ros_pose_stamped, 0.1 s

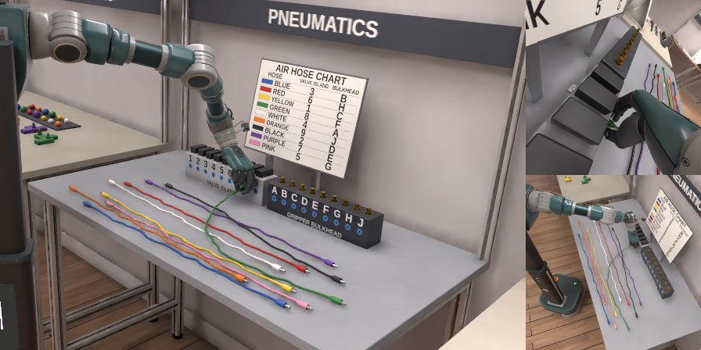R 273 -669 49, 5 3 -100, -84 -54 -5, 18, tips 16 31 125, 24 64 125, 7 64 125, -10 41 63, -21 39 58. Base. Camera -1470 -249 714, 91 -26 -32, -25 -97 6
pose: {position: {x: 0.2727, y: -0.6692, z: 0.0488}, orientation: {x: -0.876, y: 0.481, z: -0.014, w: 0.022}}
gripper: {position: 0.0183}
thumb: {thumb_x: 0.0158, thumb_y: 0.0307, thumb_z: 0.1245}
index: {index_x: 0.0237, index_y: 0.0640, index_z: 0.1254}
middle: {middle_x: 0.0067, middle_y: 0.0640, middle_z: 0.1254}
ring: {ring_x: -0.0099, ring_y: 0.0409, ring_z: 0.0632}
little: {little_x: -0.0211, little_y: 0.0388, little_z: 0.0585}
base: {forward: 0.0000, left: 0.0000, turn_left: 0.000}

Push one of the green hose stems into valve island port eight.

pose: {position: {x: 0.2718, y: -0.6691, z: 0.0493}, orientation: {x: -0.876, y: 0.481, z: -0.014, w: 0.023}}
gripper: {position: 0.0176}
thumb: {thumb_x: 0.0148, thumb_y: 0.0307, thumb_z: 0.1245}
index: {index_x: 0.0234, index_y: 0.0631, index_z: 0.1256}
middle: {middle_x: 0.0065, middle_y: 0.0636, middle_z: 0.1252}
ring: {ring_x: -0.0098, ring_y: 0.0407, ring_z: 0.0646}
little: {little_x: -0.0206, little_y: 0.0388, little_z: 0.0588}
base: {forward: -0.0002, left: 0.0001, turn_left: -0.001}
